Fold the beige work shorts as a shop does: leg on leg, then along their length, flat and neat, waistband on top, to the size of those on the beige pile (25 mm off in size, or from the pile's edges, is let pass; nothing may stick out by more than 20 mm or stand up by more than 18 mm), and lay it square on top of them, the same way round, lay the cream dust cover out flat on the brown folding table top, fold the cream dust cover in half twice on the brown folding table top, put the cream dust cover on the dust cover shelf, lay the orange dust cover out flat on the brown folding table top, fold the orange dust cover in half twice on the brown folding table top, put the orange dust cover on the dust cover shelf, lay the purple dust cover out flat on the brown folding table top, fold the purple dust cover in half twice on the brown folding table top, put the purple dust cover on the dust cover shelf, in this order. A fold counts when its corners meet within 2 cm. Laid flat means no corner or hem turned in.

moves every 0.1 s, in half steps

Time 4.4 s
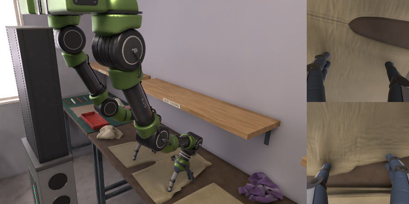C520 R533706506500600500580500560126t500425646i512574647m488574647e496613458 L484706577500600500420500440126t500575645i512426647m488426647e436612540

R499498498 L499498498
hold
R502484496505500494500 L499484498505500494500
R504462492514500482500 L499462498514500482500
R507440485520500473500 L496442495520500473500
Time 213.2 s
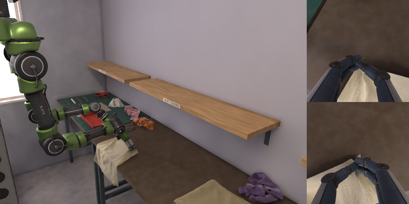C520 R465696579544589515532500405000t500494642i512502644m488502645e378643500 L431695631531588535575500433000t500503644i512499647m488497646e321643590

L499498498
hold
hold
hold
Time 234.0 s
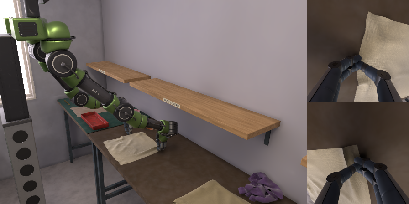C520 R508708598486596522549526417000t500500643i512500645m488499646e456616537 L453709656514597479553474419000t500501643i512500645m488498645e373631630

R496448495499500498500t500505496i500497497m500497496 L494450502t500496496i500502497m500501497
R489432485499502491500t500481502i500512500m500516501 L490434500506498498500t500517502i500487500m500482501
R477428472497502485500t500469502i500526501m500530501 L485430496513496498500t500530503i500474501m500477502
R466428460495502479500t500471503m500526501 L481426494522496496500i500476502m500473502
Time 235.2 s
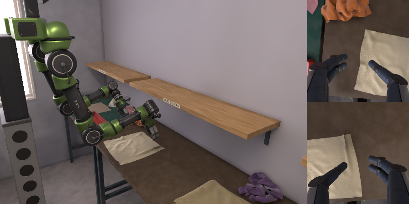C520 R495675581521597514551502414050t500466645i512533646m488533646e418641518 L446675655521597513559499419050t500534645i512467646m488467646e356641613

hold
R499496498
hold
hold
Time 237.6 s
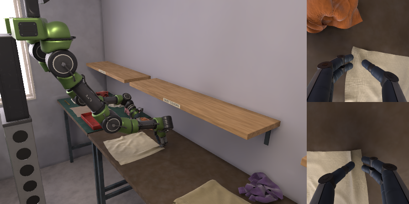C520 R510700600506596529557521420014t500485645i512516646m488515646e441630530 L472701661527596495558479421018t500517645i512482646m488482646e377630628

R516532525t500505500i500495500m500495500 L534532513t500496500i500504500m500504500
R511528519t500505500i500495500m500495500 L524528510t500496500i500504500m500504500
R505522511t500505500i500495500m500495500 L512522503t500496500i500504500m500504500
R501516504t500505500i500495500m500495500 L503518500t500496500i500504500m500504500
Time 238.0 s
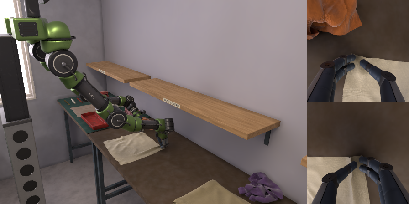C520 R512705603506596529557521420002t500491645i512510647m488509647e447625534 L476705663527596495558479421009t500512645i512487646m488487646e384624633

R496514501t500505500i500495500m500495500 L499514498t500496500i500504500m500504500
R497514500i500495500m500496500 L498514497t500496500i500504500m500504500
R499514498t500502499i500498499m500498499 L498514497t500496500i500504500m500504500
R503510493t500509496i500493497m500492497 L500510500t500495500i500504500m500504500
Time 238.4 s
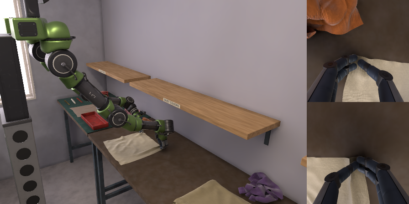C520 R512707603506595529557521420000t500495645i512506646m488505646e448624535 L476707663528596495558479421000t500508645i512491646m488492646e385622634

R505504489t500517490i500487493m500486493 L500506503t500495500i500504500m500504500
R508502484t500522486i500483491m500482491 L501504504t500495500i500504500m500503501
R510500483t500520488 L500504507t500496500i500505500
R510500480m500485492 L500502507i500505500m500502502
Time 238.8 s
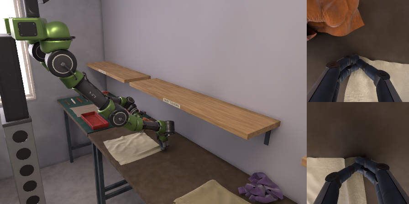C520 R514708601506595529557521420000t500499643i512503644m488501645e450623534 L476708664528596495558479421000t500505647i512495647m488497645e387621635

R510500480i500486493 L501502509i500506499m500502501
R510500480 L501502509m500502502
R510498480 L500502510t500488494i500508496m500503498
R511498482 L500502510t500479489i500514493m500510495
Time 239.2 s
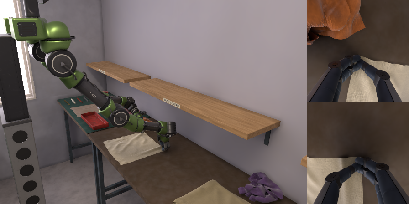C520 R515708598506595529557521420000t500499643i512502645m488501645e451622533 L477708665528596495558479421000t500505647i512498647m488500645e389618637

R511496482 L499498508t500472483i500519489m500515491
R507478485 L496480505
R499460486 L488460501502500499500
R483446483496502495500 L473446487507500500500t500477485
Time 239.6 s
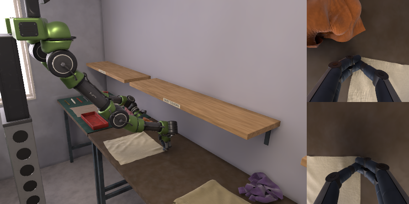C520 R517705596506596529557521420000t500499643i512503645m488501645e450624532 L477705666528596495558479421000t500501645i512499646m488499645e387620637

R466442477495504489500 L456442473513500501500
R450444472492508486500 L442442458518500501500
R441440466490510483500 L431436449522498504500t500502501i500497501m500497502
R436434463488512479500 L423430442525498504500t500504501
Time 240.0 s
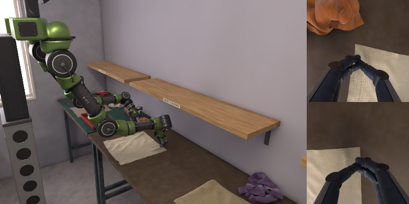C520 R510696591515596524555513417000t500499643i512503645m488501645e436633526 L468696661527596505558488420000t500503646i512497647m488498646e374632625

R430428462486512478500 L419426440528498504500t500503500
R433430462486510478500 L423430442527498503500m500499500
R450448472489508485500 L442448458
R471470484 Lt500496498i500502499m500501499
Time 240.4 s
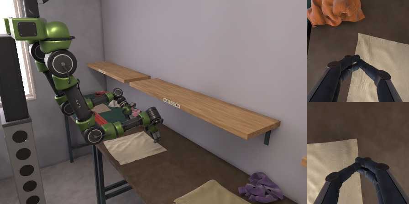C520 R501686586526595517551501414000t500499643i512503645m488501645e421640520 L457686653526595517559499419000t500505646i512496647m488497646e360640613

R488488494498502497500 L486488491504500502500t500492496i500506497m500504498
Lt500491495i500507496m500506497
R500498500 Lt500490494i500508496m500507497
Lt500487493i500509495m500509496
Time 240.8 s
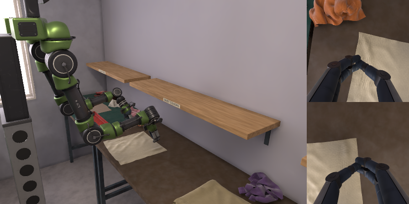C520 R501686585527595516550500414000t500499643i512503645m488501645e419640519 L457685652525595518559500419000t500503644i512498646m488498645e358640612

Lt500484491i500512494m500511494
Lt500484491m500512494
Lm500511495
Lt500485492
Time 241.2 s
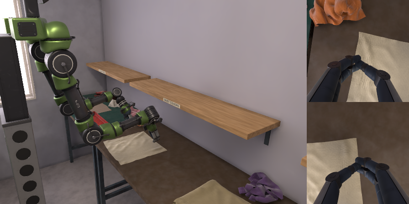C520 R500685585527595516550500414000t500499643i512503645m488501645e419640519 L456685652525595518559500419000t500502644i512499645m488499645e358640612

Lt500486492i500511495m500510495
Lt500487493i500510495m500509495
Lt500488494i500509496m500509496
Lt500488493
hold
Lt500489494i500508496m500508496
Li500509496
Lt500488494m500509496
hold
R499500498 L499500498t500489494m500508496
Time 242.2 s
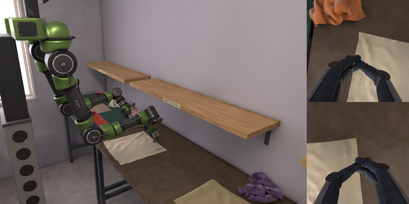C520 R500685585527595516550501414000t500499643i512503645m488501645e419640519 L457685652525595518559500419000t500503644i512498646m488499645e358640612

R499512498e501512502 L499512498t500491495i500507496m500506497e501512502
R499530498e501530502 L499530498e501530502
R499546498e501546502 L497546500t500490495i500508497m500507497e501546502
R497552500e501554502 L498552501t500487493i500510495m500509495e501554502
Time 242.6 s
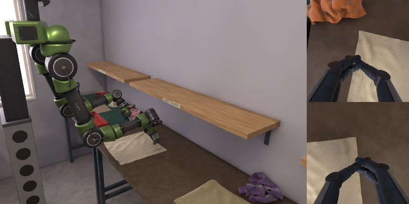C520 R501690585527595516550500414000t500499643i512503645m488501645e419644519 L457690652525595518559500419000t500503644i512498646m488499645e358644612

R497546500e501550502 L498546501i500509496m500509496e501550502
R497530500e501534502 L499530498t500489495i500508496m500507497e503534500
L499514498t500489494m500507497
Lt500490495i500507497m500507497
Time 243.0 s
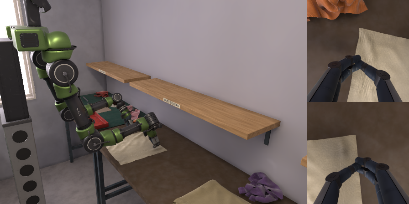C520 R500695585527595516550500414000t500499643i512503645m488501645e419650519 L457695652525595518559500419000t500503644i512498646m488499645e358650612

Lt500492496i500506497m500506497
hold
hold
hold
R512506516496500505500 L520508508496502505500t500491495
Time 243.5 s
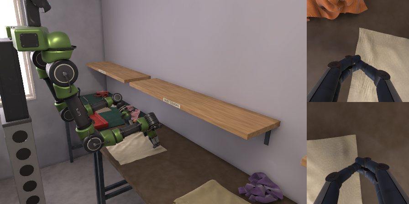C520 R500696585527595516550501414000t500499643i512503645m488501645e419650519 L457695652525595518559500419000t500503644i512498646m488499645e358650612

R522514534493500510500t500509494i500494496m500494496 L541516515493506510500t500498498i500500499m500499499
R532522548490500517500t500489501i500510501m500511501 L560522521489508515500t500513501i500486501m500486501
R534526554489500518500t500477503i500521502m500524502 L568526522489510518500t500518501i500478501m500477502
R536526556487500519500i500519502m500522502 L571526523489510518500t500523502i500481501m500480502
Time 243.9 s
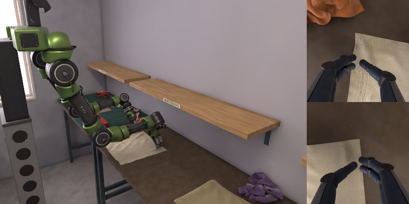C520 R505699592518598511550500414013t500485645i512515646m488516646e428647525 L466699655517598512556500417015t500516645i512484647m488484647e369646619

R534524554489500518500t500481502i500518501m500518501 L570524521489510518500t500517501i500484501m500484501
R532524554489500518500 L568522522489510518500t500510500i500491500
R529524550489500518500t500494500m500504500 L564522520487508517500
R521524536i500502500 L546522516491506511500
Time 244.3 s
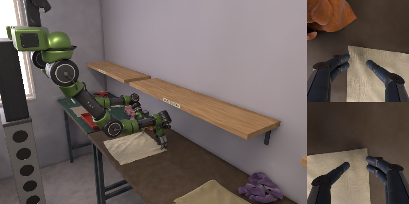C520 R511704601508600504550499414040t500472646i512528646m488528647e441638535 L477704659508600505551500414039t500529646i512472647m488472647e387634628

R512524521496500508500 L524522510
R501524509 L507524503
R497522502 L499522498
R494516499 L496516498
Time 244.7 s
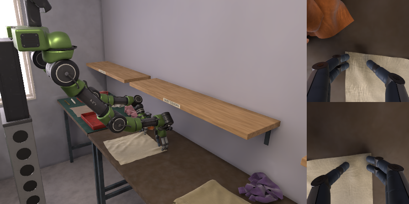C520 R511708603506600503550500414040t500471646i512528646m488528647e446634539 L479708660506600503550500414040t500529645i512472647m488472647e394627632

hold
L497506500
hold
L499504498500500500500
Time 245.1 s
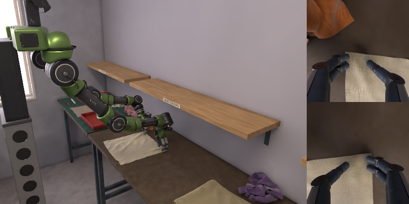C520 R511708603506600503550499414040t500471646i512528646m488528646e446633539 L479708660506600504550500414040t500529645i512472647m488472646e394626632

hold
Rt500504500i500496500m500496500 L498504497t500496500i500504500m500504500
R497504502t500505500 L499504496t500495500i500505500
R495504504t500505500i500496500 L500504493t500495500i500505500
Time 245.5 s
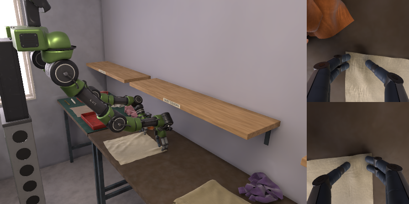C520 R511708603506600503550499414035t500474646i512525646m488528646e446633539 L479708660506600504550501414035t500526645i512475647m488473646e395626632

R493504507t500505500i500496500m500496500 L502504489t500495500i500505500m500504500
R491504509t500505500i500496500 L503504488t500495500i500505500
R491504509t500505500i500496500m500500501 L503504488t500495500i500505500m500504500
R491504509t500505500i500496500 L503504488t500495500i500505500m500500501
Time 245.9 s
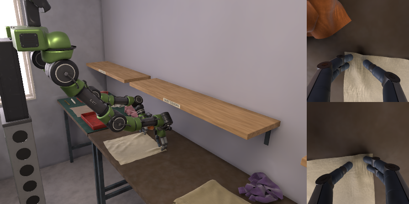C520 R511708604506600503551499414028t500480646i512520646m488529647e446633540 L480708658506600504550501414026t500520645i512481647m488473646e395626632

R491504509t500505500i500496500 L502504486t500495500i500505500
R491504509t500505500i500496500m500499500 L502504486t500495500i500505500
R491504509t500505500i500496500m500499500 L502506486t500495500i500505500m500501500
R491504509t500505500i500496500m500499499 L501506487t500495500i500505500m500502499
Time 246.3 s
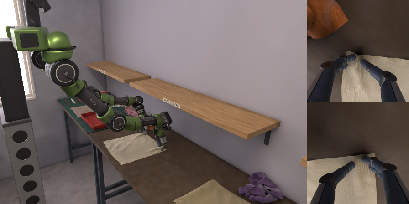C520 R510708605506600502551499414022t500486646i512516646m488534647e446633541 L481708657506600504550501414020t500514645i512486647m488468647e395626631

R493504507t500505500i500496500m500499499 L500506490t500495500i500505500m500502499
R494504505t500505500i500496500m500499500 Lt500495500i500505500m500501500
Rt500505500i500496500m500499500 Lt500495500i500505500
Rt500505500i500496500m500500501 Lt500495500i500505500
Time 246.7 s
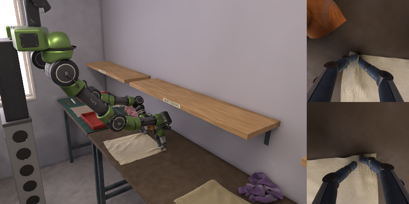C520 R509708606506600503551499414016t500491646i512511646m488536647e446633541 L481708656506600504550500414013t500509646i512491647m488468647e396626631

Rt500506500i500495500 Lt500494500i500506500
Rt500506500i500495500 Lt500499499i500506499
Rt500502499i500495500m500499500 Li500507499
Ri500495500 Lt500495498i500504498m500502499
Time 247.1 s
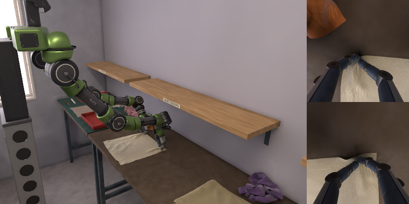C520 R509708607506600503551500414012t500493646i512507647m488537647e446633541 L481708656506600504550500414009t500509646i512495647m488470646e396626631

Ri500495500m500499499 Lt500487495i500508496m500508499
Ri500494500 L495504496t500479490i500514492m500514497
Rt500504499i500498499m500498500 Lt500476486i500519490m500518496
R493496493504500495500t500511495i500493496m500492499 L491494494504500495500i500520489
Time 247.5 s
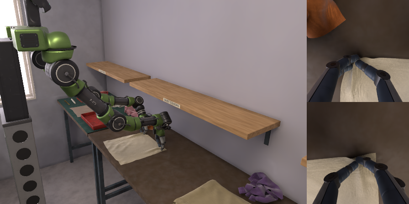C520 R509708606506600503550500414010t500493646i512503647m488536646e445633541 L481708656506600504550500414000t500502644i512494647m488484643e396626631

R486484491509500486500t500519490i500488493m500484498 L483482490508500487500t500479487i500521489
R478472486512500479500t500523486i500483490m500480496 L475470486512500479500i500522489m500504499
R472462486514500475500t500520488i500482491m500485497 L473460483514500475500t500480488
R471460484516500474500i500481491m500491498 L470460482516500474500
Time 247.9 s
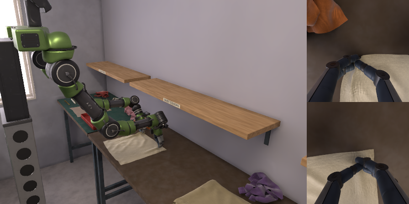C520 R507704605517598509551500414000t500505640i512502646m488517643e437640535 L478704654517598510550500414000t500500643i512494647m488486643e385636625

R472462486516500474500t500494505i500498501m500502503 L473460483516500474500
R480472490513500481500t500492506i500500501m500502504 L479472488513500481500i500523489m500505498
R488482494t500491504i500502500m500501503 L487482492506500488500t500480488
Ri500501499m500497501 L495492496
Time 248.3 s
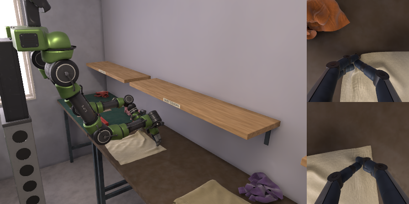C520 R504700604526595516551500414000t500500644i512503647m488518647e428646529 L476700653526595515550500414000t500500643i512493647m488486643e375643619

Rm500495500
Rm500495500 Li500524488
Rm500495500
Rm500495500
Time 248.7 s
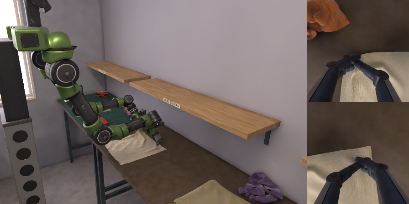C520 R504700604526595516551500414000t500500643i512503646m488513647e428646529 L476700653527595515550500414000t500500643i512493647m488486643e375643619

R499500498498500501500t500488502i500509500m500498500
R507506503493498510500t500484502i500513500m500508500
R515512507487496519500t500473502i500518500m500517500
R523514508483494527500t500477501i500521501m500518500
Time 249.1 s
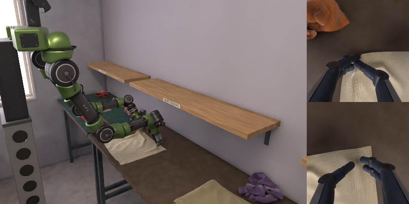C520 R505701604521597512552500414023t500480645i512516646m488522647e431644531 L476700653527595515550500414000t500500643i512493647m488486643e375643619

R527514510480494530500i500517500
R527514510481492531500i500511500
R523514508481494528500i500505500
R515516504488496521500
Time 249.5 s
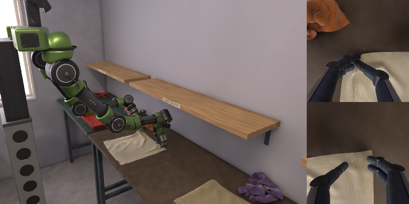C520 R509704605504600502555500416045t500469646i512530646m488530647e445634540 L476700653527595515550500414000t500500643i512493647m488486643e375643619

R506520501
R499522498
R498522497
R499516498
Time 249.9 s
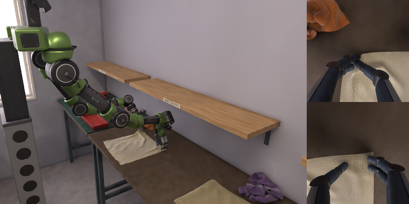C520 R510708605501600501555500417045t500468646i512530647m488531647e450629543 L476700653527595515550500414000t500500643i512493647m488486643e375643619

hold
hold
hold
hold
Rt500505500i500495500m500495500
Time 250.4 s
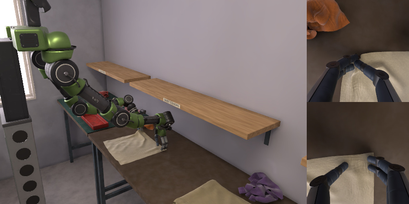C520 R510708605501600500555500417045t500468646i512530647m488531646e450628544 L476700653527595515550500414000t500500643i512493647m488486643e375643619

hold
Rt500505500i500495500
Rt500505500i500495500m500495500
Rt500505500i500495500m500495500
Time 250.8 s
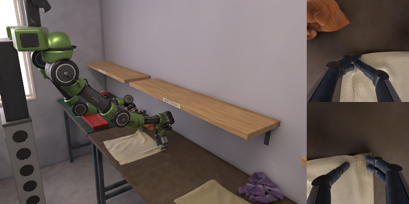C520 R510708606501600501555500417037t500472646i512525647m488527646e450628544 L476700653527595515550500414000t500500643i512493647m488486643e375643619

Rt500505500i500495500m500495500
Rt500506500i500495500m500495500
Rt500506500i500495500m500495500
Rt500501499i500495500m500495500
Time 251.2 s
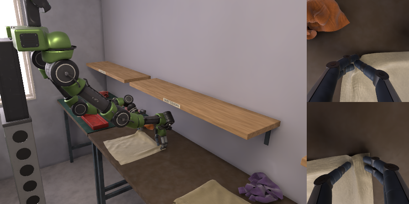C520 R510708606501600501555501417028t500476646i512520647m488522647e450628544 L476700653527595515550500414000t500500644i512493647m488486643e375643619

R496504495i500495500m500495500
Ri500495500m500495500
Ri500495500m500495500
Ri500495500m500495500
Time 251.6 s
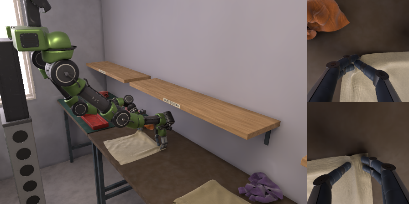C520 R510708605501600501555500417024t500476645i512515647m488517647e450628543 L476700653527595515550500414000t500500644i512493647m488486643e375643619

Rt500499500i500495500m500495500
Ri500494500m500495500
Ri500494500m500495500
Ri500494500m500495500
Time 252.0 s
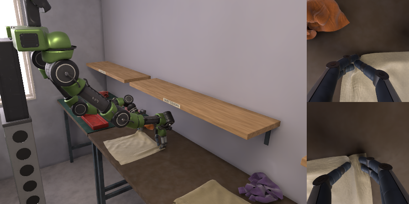C520 R510708605501600500555500417020t500475645i512510647m488513647e450628543 L476700653527595515550500414000t500500644i512493647m488486643e375643619

Ri500494500m500495500
Ri500494500m500495500
Ri500494500m500494500
R489496498504500495500i500495499m500494499
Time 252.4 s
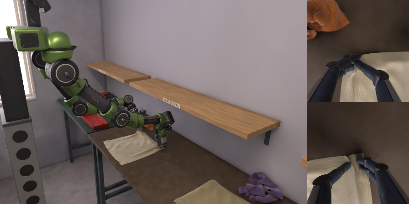C520 R510708605501600501555500417015t500475645i512504647m488508647e450628543 L476700653527595515550500414000t500500644i512493647m488486643e375643619

R481484494509502486500m500494499
R474472492515506477500m500494499
R471464487518508470500m500495500
R468460486521508468500t500504499i500497499m500498499
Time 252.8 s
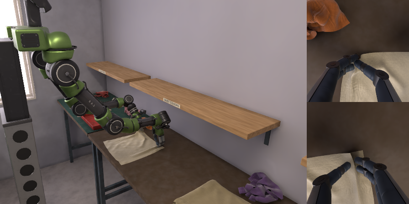C520 R508705605511599506553500415010t500475645i512501646m488502646e440638537 L476700653527595515550500414000t500500644i512493647m488486643e375643619

R468460486521506468500t500500501i500499500m500500501
R476468490516506474500t500504500m500499500
R484480495t500504501i500505501m500503501
R493490497504502492500t500505500
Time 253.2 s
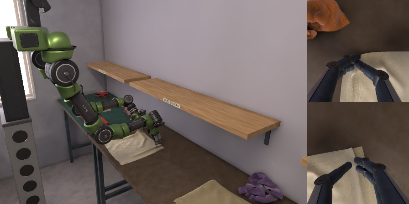C520 R504700603526596514550500414006t500478645i512500646m488501646e428646530 L476700653527595515550500414000t500500644i512493647m488486643e375643619

Rt500505500
Rt500505500
Rt500505500
Rt500505500i500506500m500506500
